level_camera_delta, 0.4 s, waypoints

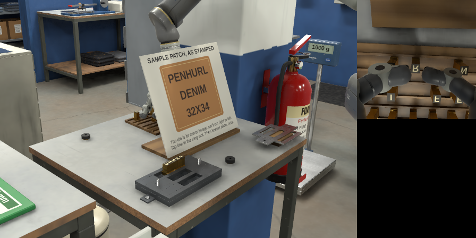R 10 401 1150, 17 97 -17, -71 0 -70, 12, tips 0 -19 158, 30 124 157, 0 17 160, -30 122 159. Base. Camera 446, 0 35 94, 100 -1 0

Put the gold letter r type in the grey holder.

R500508500500500500501t500500500i500500500m500501500r500502498 B500500500
